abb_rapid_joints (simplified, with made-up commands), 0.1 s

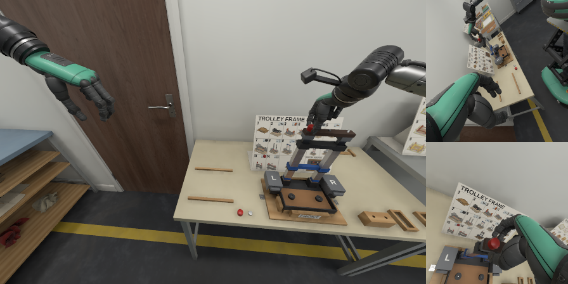R joints 106 63 -91 105 67 -79 60, 548 -288 1121, 0 1 -100, 95 -30 0, 31, tips 14 24 124, 24 70 125, 6 70 125, -10 41 60, -22 40 55. L joints 71 69 -31 93 117 -106 -47, 408 335 1211, 0 0 -100, -17 99 0, 38, tips 15 -20 125, 24 -73 125, 7 -74 126, -10 -40 66, -21 -39 60. Torso joints 308. Base. Head 5 35. Camera 116 8 1376, 78 7 -62, 9 -100 -1
T_ROB_R: MoveAbsJ [105.9,63.1,-90.5,104.6,66.6,-79.3,60.3], v10, fine, tool0;
T_ROB_R: g_MoveTo 31.2;
T_ROB_R: Set_thumb [14.0,24.0,124.1];
T_ROB_R: Set_index [23.9,70.2,125.4];
T_ROB_R: Set_middle [5.9,70.2,125.2];
T_ROB_R: Set_ring [-9.8,41.0,60.4];
T_ROB_R: Set_little [-21.7,40.2,54.5];
T_ROB_L: MoveAbsJ [71.0,69.3,-30.7,93.1,116.5,-106.0,-47.2], v10, fine, tool0;
T_ROB_L: g_MoveTo 38.3;
T_ROB_L: Set_thumb [15.4,-20.1,124.6];
T_ROB_L: Set_index [23.7,-73.3,125.4];
T_ROB_L: Set_middle [6.7,-73.6,125.6];
T_ROB_L: Set_ring [-10.0,-40.0,65.7];
T_ROB_L: Set_little [-21.0,-39.3,59.7];
Set_torso [307.5];
Set_base [0.0,0.0,0.0];
Set_head [5.1,34.6];

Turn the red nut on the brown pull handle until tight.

T_ROB_R: MoveAbsJ [105.4,64.4,-89.9,104.5,68.6,-76.2,54.0], v60, fine, tool0;
T_ROB_R: Set_thumb [14.6,23.7,124.0];
T_ROB_R: Set_index [23.3,69.7,125.4];
T_ROB_R: Set_middle [5.8,70.1,125.2];
T_ROB_R: Set_ring [-9.9,40.6,63.6];
T_ROB_R: Set_little [-21.9,40.6,56.8];
T_ROB_L: MoveAbsJ [71.0,69.3,-30.7,93.2,116.5,-106.0,-47.1], v10, fine, tool0;
T_ROB_L: Set_thumb [15.5,-19.5,124.6];
T_ROB_L: Set_ring [-10.1,-40.3,65.0];
T_ROB_L: Set_little [-20.8,-39.3,59.8];
Set_base [-0.1,0.0,0.0];
